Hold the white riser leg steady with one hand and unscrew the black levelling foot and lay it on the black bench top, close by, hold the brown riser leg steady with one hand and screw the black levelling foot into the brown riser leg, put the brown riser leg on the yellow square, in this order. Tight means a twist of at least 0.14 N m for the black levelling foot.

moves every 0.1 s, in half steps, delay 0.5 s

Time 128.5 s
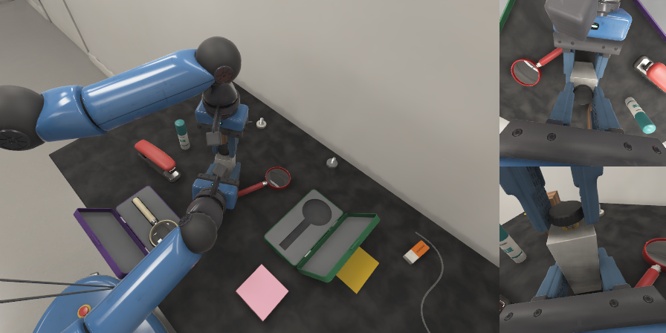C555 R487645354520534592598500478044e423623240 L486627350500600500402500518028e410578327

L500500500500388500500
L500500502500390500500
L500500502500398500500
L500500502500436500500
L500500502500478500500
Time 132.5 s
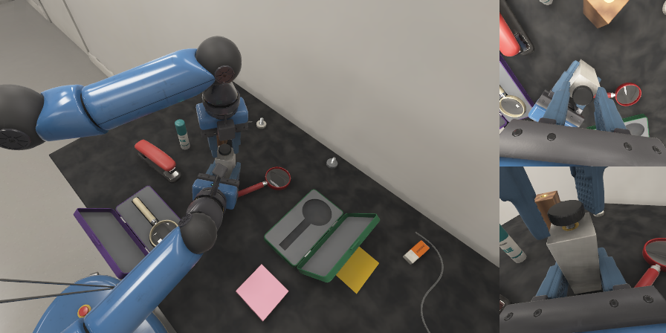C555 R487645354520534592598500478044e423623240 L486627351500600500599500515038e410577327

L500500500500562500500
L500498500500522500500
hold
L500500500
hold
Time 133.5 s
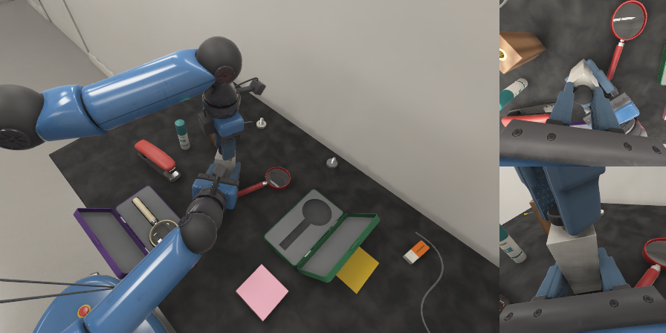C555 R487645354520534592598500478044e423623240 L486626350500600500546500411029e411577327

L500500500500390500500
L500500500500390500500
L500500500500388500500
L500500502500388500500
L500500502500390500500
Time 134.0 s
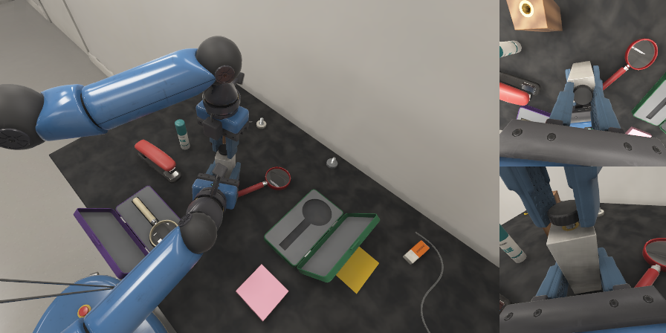C555 R487645354520534592598500478044e423623240 L486626351500600500591500459028e411577327

L500500502500388500500
L500500502500388500500
L500500502502388500500
L500500502502388500500
L500500502500388500500
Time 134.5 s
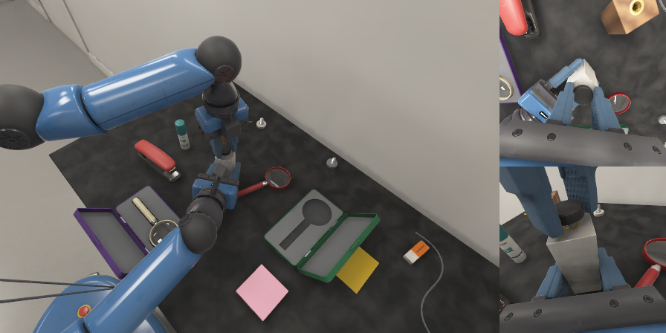C555 R487645354520534592598500478044e423623240 L486626351500600500581500559028e410577327

L500500502500390500500
L500500502500390500500
L500500502500388500500
L500500502500388500500
L500500502500388500500
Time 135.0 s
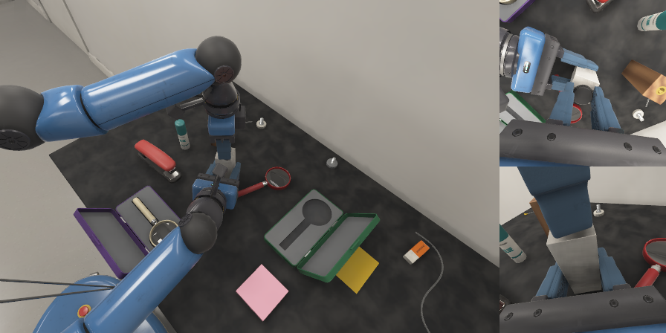C555 R487645354520534592598500478044e423623240 L486626350500600500487500599028e410577327

L500500502500388500500
L500500502500388500500
L500500502500390500500
L500500502500390500500
L500500502500388500500
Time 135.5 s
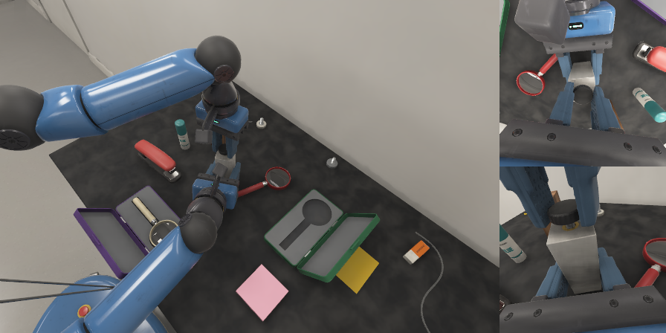C555 R487645354520534592598500478044e423623240 L486626350500600500407500538028e410577327

L500500502500388500500
L500500502500388500500
L500500502500388500500
L500500502500396500500
L500500502500436500500
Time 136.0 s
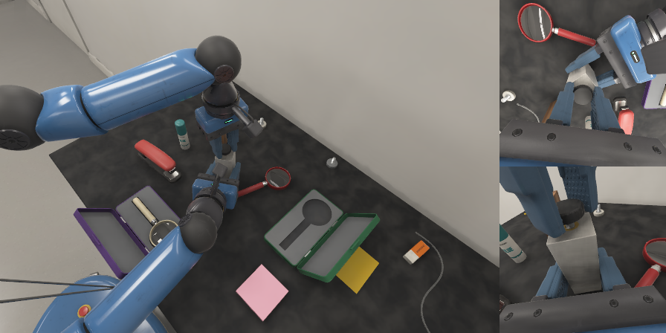C555 R487645354520534592598500479044e423623240 L486626350500600500422500438028e410577327

L500500500500478500500
hold
hold
L500500502500500500515
L500500502500500500510
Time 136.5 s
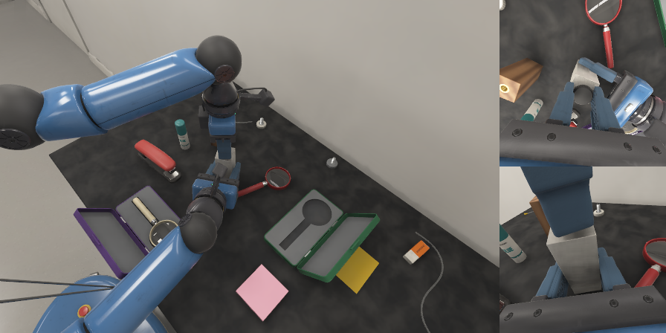C555 R487645354520534592598500479044e423623240 L486626351500600500509500400028e411577327

hold
hold
L500500500500508500500
L500500498500548500500
L500500498500590500500
L500500500500608500500
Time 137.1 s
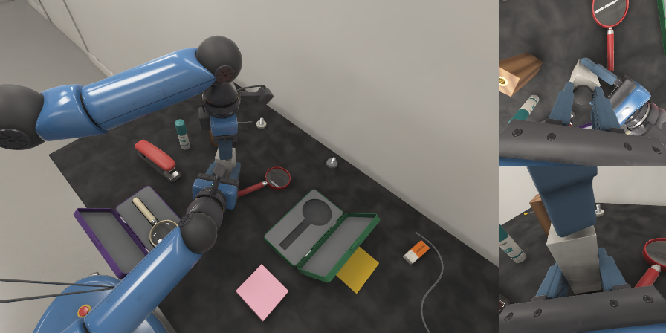C555 R487645354520534592598500478044e423623240 L486626351500600500514500401037e411577327

L500500500500610500500
L500500500500610500500
L500500500500612500500
L500500500500612500500
L500500500500610500500
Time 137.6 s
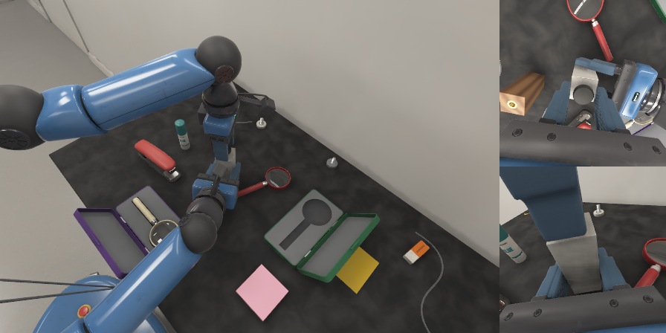C555 R487645354520534592598500478044e423623240 L486626351500600500468500405038e410577327

L500500500500610500500
L500500500500612500500
L500500500500612502500
L500500500500610502500
L502498500500610500500
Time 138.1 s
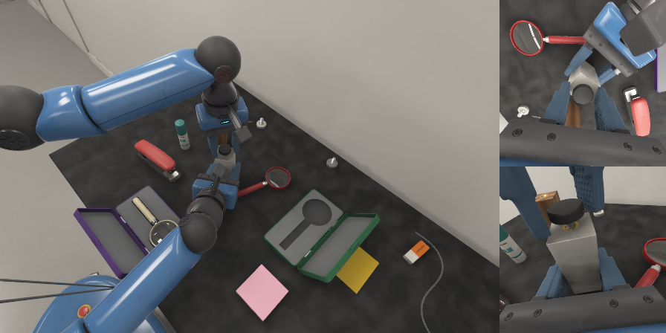C555 R487645354520534592598500478044e423623240 L486626351500600500402500482038e410578327

L500498500500612500500
L500500500500612500500
L500500500500610500500
L500500500500610500500
L500500500500612500500
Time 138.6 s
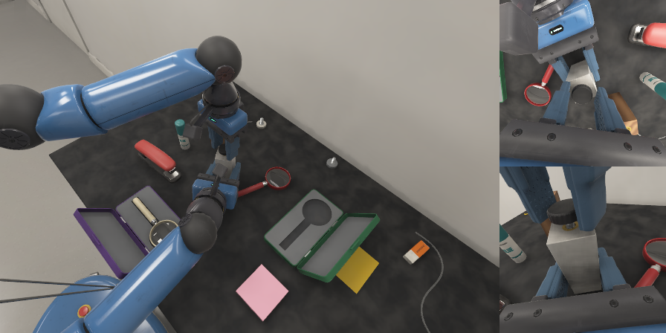C555 R487645354520534592598500478044e423623240 L486626351500600500436500576038e411577327

L500500500500612500500
L500500500500612500500
L500500500500610500500
L500500500500610500500
L502500500500612500500
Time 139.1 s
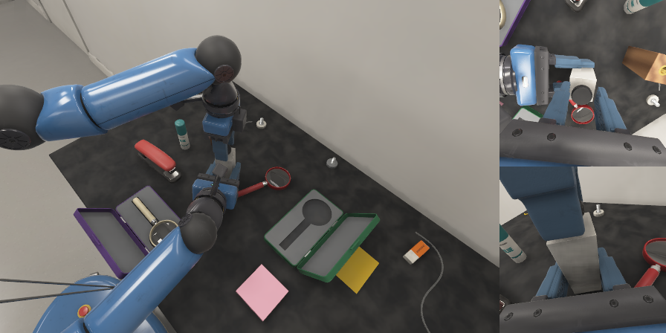C555 R487645354520534592598500478044e423623240 L486626351500600500535500594038e410577327

L502500498500612500500
L500498498500610500500
L500500500500610500500
L500500500500612500500
L500500500500604500462
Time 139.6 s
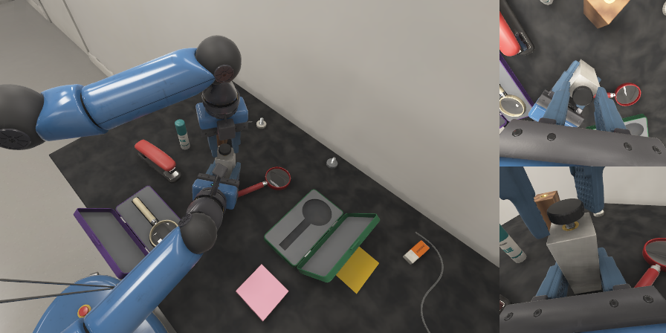C555 R487645354520534592598500478044e423623240 L486626351500600500599500515038e410577327

L500500500500564500500
L500500500500522500500
hold
L500500502500492500500
L500500502500452500500
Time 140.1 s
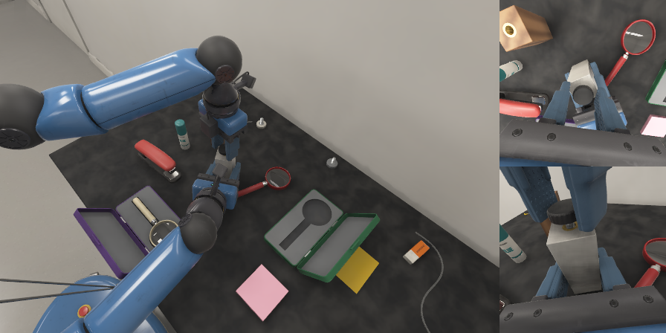C555 R487645354520534592598500478044e423623240 L486626351500600500562500421038e411577327

L500500502500410500500
L500498502500392500500
L500498502500390500500
L500498500502388500500
L500500500502388500500
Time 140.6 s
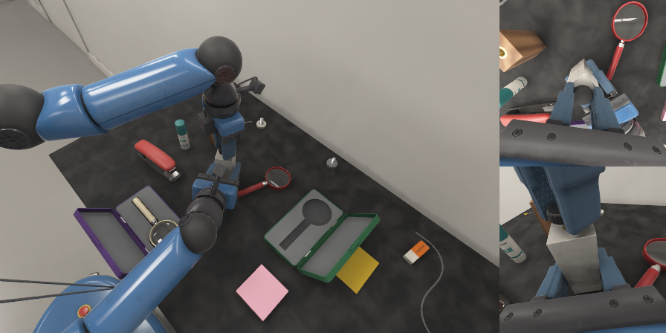C555 R487645354520534592598500478044e423623240 L486626350500600500552500415028e411577327

L500500500500390500500
L500500502500390500500
L500500502500388500500
L500500502502388500500
L500500502502388500500
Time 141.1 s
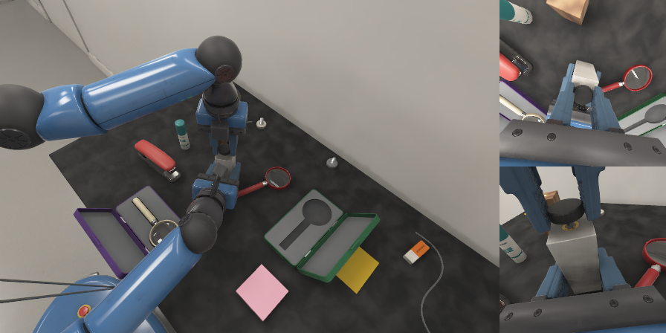C555 R487645354520534592598500478044e423623240 L486626350500600500600500500028e411577327

L500500502500388500500
L500500502500390500500
L500498502500388500500
L500500502500388500500
L500500502500388500500
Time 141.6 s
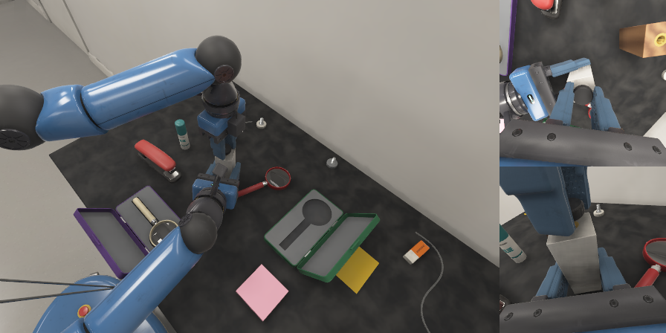C555 R487645354520534592598500478044e423623240 L486626350500600500549500587028e410577327

L500500502500390500500
L500500502500390502500
L500500502500388502500
L500500500500388500500
L500500500500388500500
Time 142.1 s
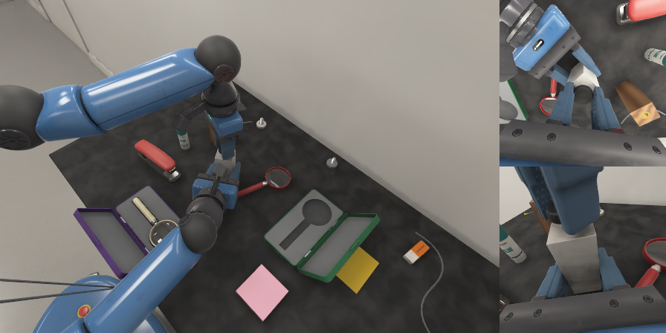C555 R487645354520534592598500478044e423623240 L486626350500600500448500585028e410577327

L500500502500388500500
L500500502500388500500
L500500502500390500500
L500500502500390500500
L500500502500388500500
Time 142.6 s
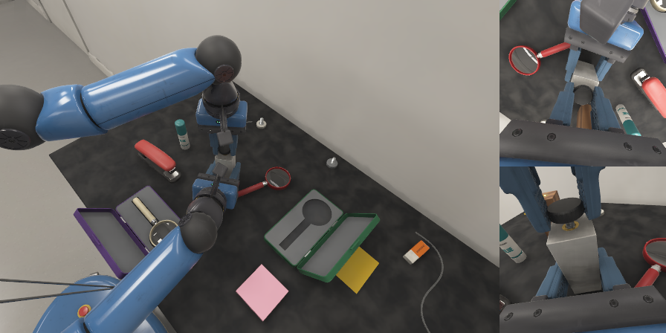C555 R487645354520534592598500479044e423623240 L486626350500600500400500496028e410577327

L500500502500388500500
L500500500500396500500
L500500500500436500500
L500500500500478500500
hold
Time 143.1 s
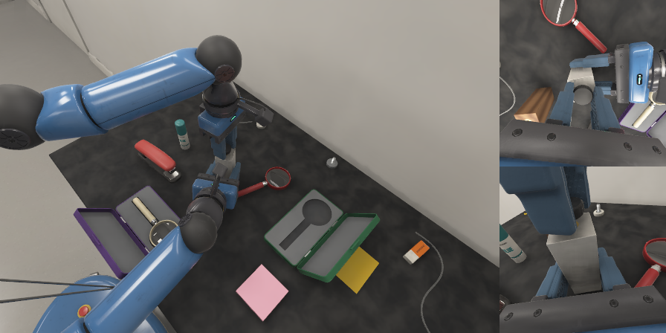C555 R487645354520534592598500478044e423623240 L486626351500600500454500411028e411577327

hold
L500500502500500500514
L500500502500500500510
hold
hold
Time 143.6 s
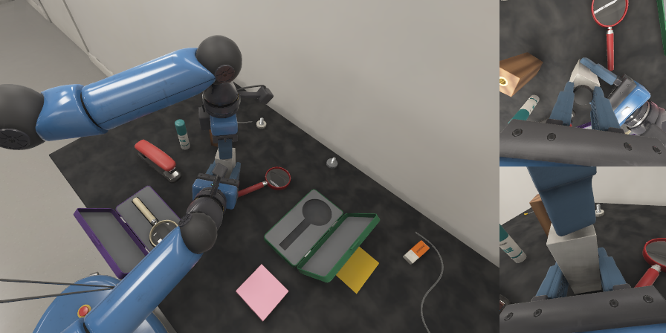C555 R487645354520534592598500478044e423623240 L486626350500600500513500401028e411577327

L500498500500508500500
L500498498500546500500
L500500498500588500500
L500500500500608500500
L500500500500612500500
L500500500500612500500
L500500500500610500500
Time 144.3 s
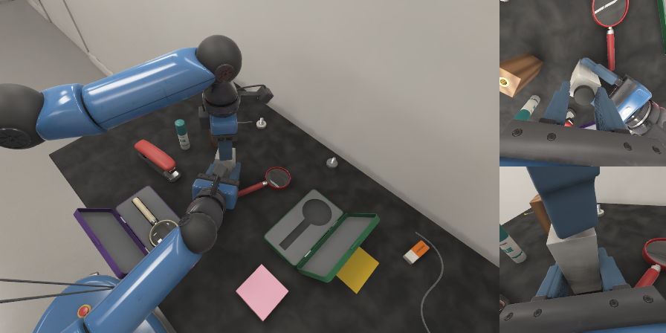C555 R487645354520534592598500478044e423623240 L486626351500600500511500401038e411577327

L500500500500610500500
L500500500500612500500
L500500500500612500500
L500500500500612500500
L500500500500612500500
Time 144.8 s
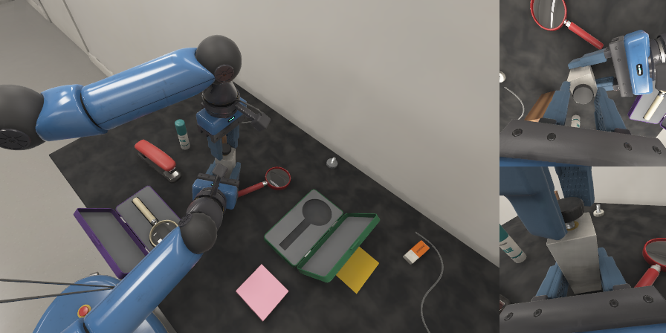C555 R487645354520534592598500478044e423623240 L486626351500600500425500434038e410577327

L500500500500610502500
L500500500500610502500
L502500498500612500500
L500500500500612500500
L500500500500610500500
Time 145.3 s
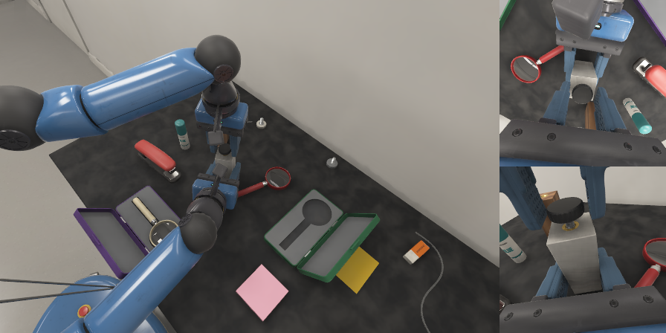C555 R487645354520534592598500478044e423623240 L486626351500600500406500534038e410578327

L500498500500610500500
L500498500500612500500
L500500500500612500500
L500500500500610500500
L500500500500610500500
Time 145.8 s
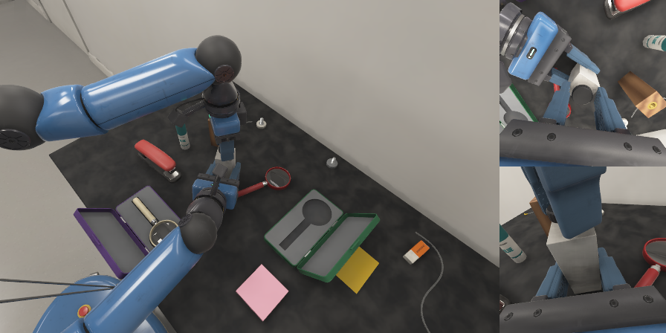C555 R487645354520534592598500478044e423623240 L486626351500600500484500599038e410577327

L500500500500612500500
L502500500500612500500
L502500500500610500500
L500500500500610500500
L500500500500612500500
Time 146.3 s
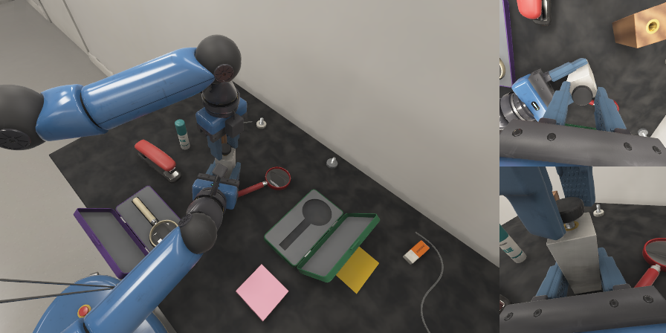C555 R487645354520534592598500478044e423623240 L486626351500600500578500563038e410577327

L500500500500612500500
L500498500500602500462
L500498500500564500500
L500500500
hold
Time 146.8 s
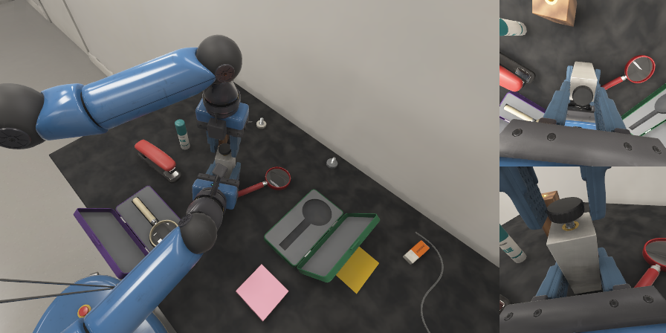C555 R487645354520534592598500478044e423623240 L486626351500600500593500463038e411577327

L500500500500500500500
hold
L500500502500492500500
L500500502500452500500
L500500502500410500500
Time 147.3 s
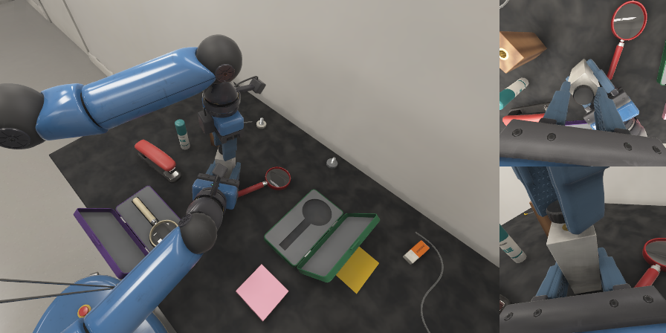C555 R487645354520534592598500478044e423623240 L486626351500600500546500411032e411577327

L500500500500392500500
L500500500502388500500
L500500500502388500500
L500500502500390500500
L500500502500390500500
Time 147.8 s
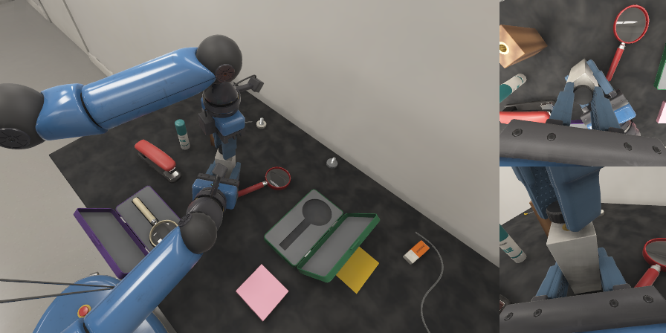C555 R487645354520534592598500478044e423623240 L486626351500600500559500419028e411577327

L500500502500388500500
L500500500502388500500
L500500500502388500500
L500500502500388500500
L500500502500390500500
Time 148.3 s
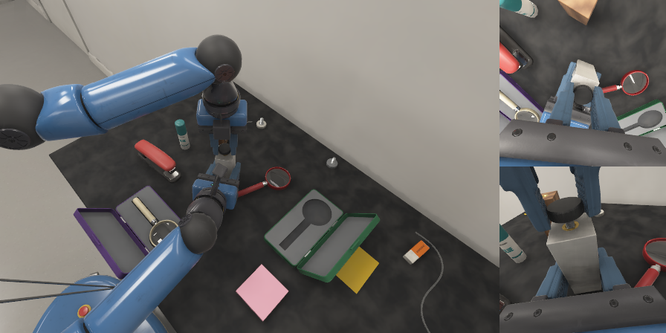C555 R487645354520534592598500478044e423623240 L486626351500600500599500510028e411577327

L500500502500388500500
L500500502500388500500
L500500502500388500500
L500500502500390500500
L500500502500388500500
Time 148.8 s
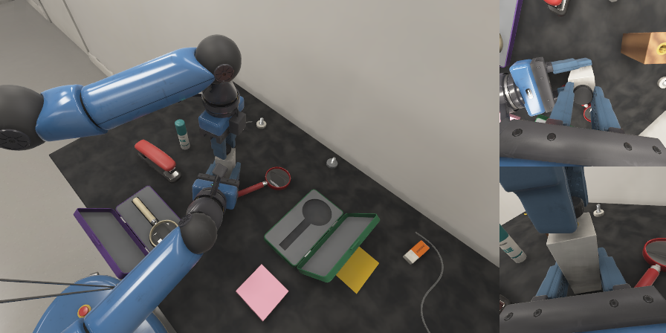C555 R487645354520534592598500478044e423623240 L486626350500600500539500592028e410577327

L500500502500388500500
L500500502500388500500
L500500502500388500500
L500500502500388500500
L500500502500390500500
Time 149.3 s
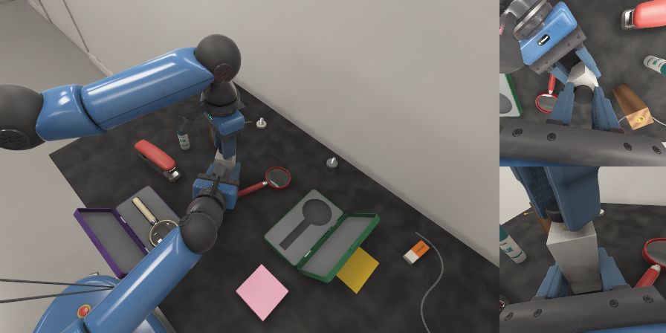C555 R487645354520534592598500478044e423623240 L486626350500600500439500579028e410577327

L500500502500388500500
L500500502500388500500
L500500502500390500500
L500500502500390500500
L500500502500388500500
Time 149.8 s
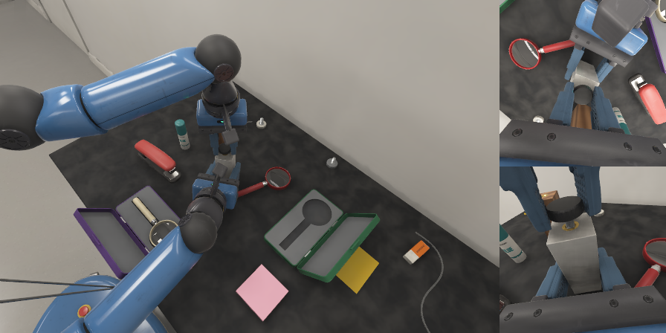C555 R487645354520534592598500478044e423623240 L486626350500600500401500486028e410577327

L500500502500396500500
L500500502500436500500
L500500500500478500500
hold
hold
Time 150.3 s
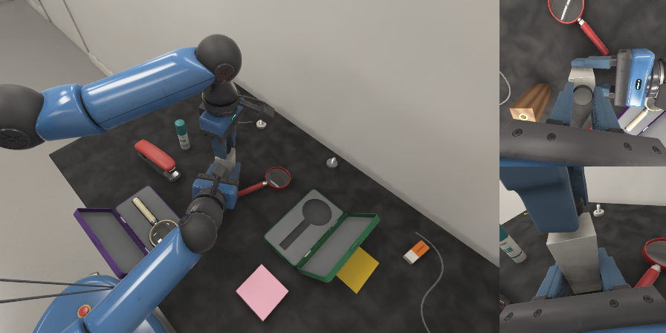C555 R487645354520534592598500479044e423623240 L486626350500600500464500407028e411577327

L500500502500500500515
L500500502500500500510
hold
hold
hold
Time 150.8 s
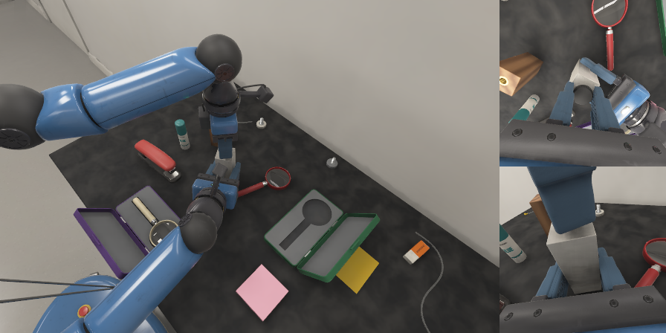C555 R487645354520534592598500478044e423623240 L486626350500600500513500401028e411577327

hold
L500500498500508500500
L500500498500546500500
L500500500500588500500
L500500500500608500500
L500500500500612500500
L500500500500612500500
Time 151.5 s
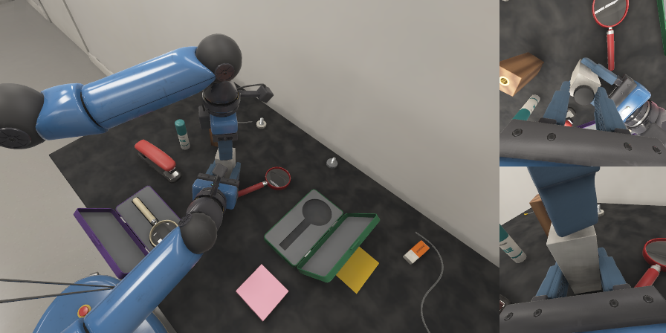C555 R487645354520534592598500478044e423623240 L486626351500600500513500401038e411577327

L500500500500612500500
L500500500500610500500
L500500500500610500500
L500500500500612500500
L500500500500612500500
